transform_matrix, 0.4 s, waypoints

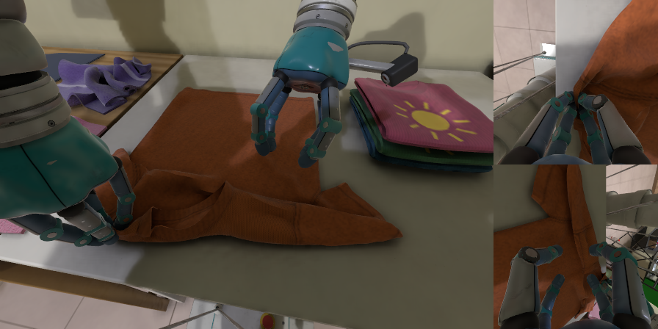R 330 -13 69, -58 14 -80, -39 82 42, 53, tips 0 -33 123, 34 0 124, 0 33 123, -33 0 123. L 211 178 31, -17 0 -99, 63 77 -11, 0, tips 0 8 124, 7 0 126, 0 -5 127, -9 0 126. Base. Head 9 49. Camera 155 12 233, 65 10 -75, 15 -99 0
right matrix: -0.717 -0.387 -0.579 0.330 -0.555 0.820 0.138 -0.013 0.422 0.421 -0.803 0.069; gripper: 0.053; thumb: 0.000 -0.033 0.123; index: 0.034 0.000 0.124; middle: 0.000 0.033 0.123; ring: -0.033 0.000 0.123
left matrix: -0.757 0.632 -0.165 0.211 0.641 0.767 -0.004 0.178 0.125 -0.109 -0.986 0.031; gripper: 0.000; thumb: 0.000 0.008 0.124; index: 0.007 0.000 0.126; middle: 0.000 -0.005 0.127; ring: -0.009 0.000 0.126
base: 0.000 0.000 0.000
head: 0.151 0.850

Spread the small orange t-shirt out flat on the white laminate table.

right matrix: -0.623 -0.464 -0.630 0.321 -0.641 0.764 0.072 0.011 0.448 0.448 -0.773 0.055; ring: -0.034 0.000 0.123
left matrix: -0.755 0.632 -0.174 0.212 0.643 0.766 -0.005 0.177 0.130 -0.115 -0.985 0.031; thumb: 0.000 -0.017 0.107; index: -0.030 0.000 0.095; middle: 0.000 0.036 0.096; ring: 0.027 0.000 0.095
base: 0.000 0.000 0.001
